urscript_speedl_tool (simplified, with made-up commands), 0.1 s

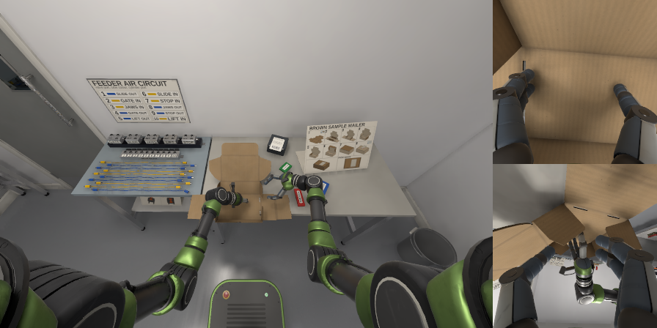R 117 828 473, -77 64 -5, 24 21 -95, 61, tips 0 -39 146, 12 39 147, -12 39 147. L -66 914 449, -3 93 36, 100 3 -1, 120, tips 0 69 145, 12 -67 147, -12 -69 146. Base. Head 0 52. Camera 1734, 0 79 61, 100 0 0

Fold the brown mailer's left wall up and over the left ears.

right: speedl(in_tool([-0.041, -0.030, 0.042, 0.04, -0.86, 0.80]), a=5)
right: rq_move(132)
right: set_thumb([0.000, 0.000, 0.000])
right: set_index([0.000, 0.000, 0.000])
right: set_middle([0.000, 0.000, 0.000])
left: speedl(in_tool([0.000, 0.000, 0.000, 0.00, 0.00, 0.00]), a=5)
left: rq_move(16)
left: set_thumb([0.000, 0.000, 0.000])
left: set_index([0.000, 0.000, 0.000])
left: set_middle([0.000, 0.000, 0.000])
set_base([0.000, 0.000, 0.00])
set_head([0.00, 0.00])
